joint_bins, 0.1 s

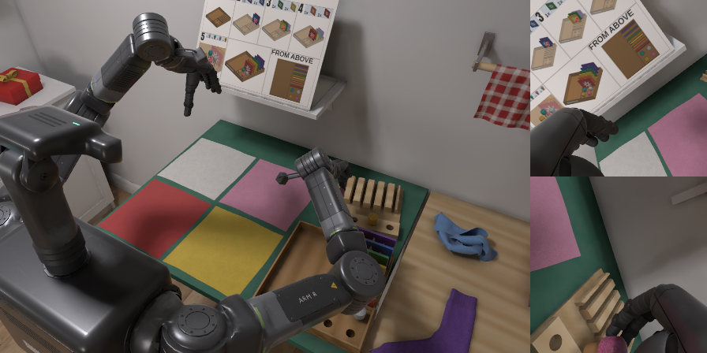R joints 75 30 -66 79 35 -72 16, 665 -204 131, 17 -41 -90, 93 37 0, 23, tips 14 25 124, 24 64 126, 6 62 125, -10 43 56, -22 42 51. L joints 101 23 -50 92 61 -115 52, 514 117 423, 0 0 -100, -100 0 0, 96, tips 15 12 123, 21 -106 124, 4 -106 125, -13 -107 122, -28 -104 102. Torso joints 261. Base. Camera -153 -475 956, 63 40 -67, 51 -86 -3

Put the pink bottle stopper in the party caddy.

132 133 127 135 134 126 126 20 128 128 128 128 128 128 128 128 128 128 128 128 128 128 128 128 128 128 128 128 128 128 255 128 128 128 128 128 128 128 128 128 128 128 128 128 128 128 127 128 128 128
